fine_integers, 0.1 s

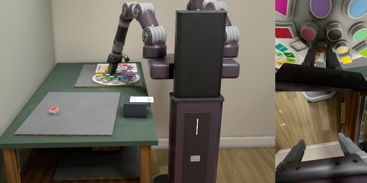R 412 -35 77, 0 0 -100, 0 100 0, 94. L 519 429 46, 21 24 -95, -76 65 0, 30. Base. Camera -1643 347 637, 95 -4 -32, -4 -100 0
41175,-3545,7709,0,-31398,24,9400,51888,42887,4568,-11913,25729,1911,2976,0,0,0

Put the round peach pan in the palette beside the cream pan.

41184,-3530,7710,1,-31398,29,9400,51922,42902,4339,-11948,25798,1855,4476,-11,-10,-2
